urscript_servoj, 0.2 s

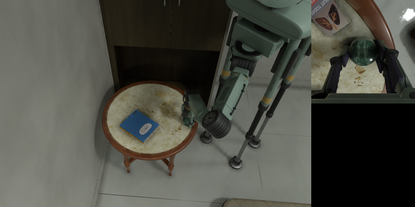R joints -23 87 138 139 131 64 50, 396 -148 539, 0 0 -100, -4 100 0, 52. Torso joints 593. Base. Camera 1202 410 1933, -43 -45 -79, -72 69 0
servoj([-0.3952, 1.5105, 2.4005, 2.4207, 2.2940, 1.1166, 0.8776])
rq_move(144)
set_torso([0.593])
set_base([0.000, 0.000, 0.0000])

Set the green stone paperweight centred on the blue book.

servoj([-0.4044, 1.5733, 2.3308, 2.4755, 2.2132, 1.1320, 0.8858])
rq_move(162)
set_base([0.000, 0.000, -0.0002])
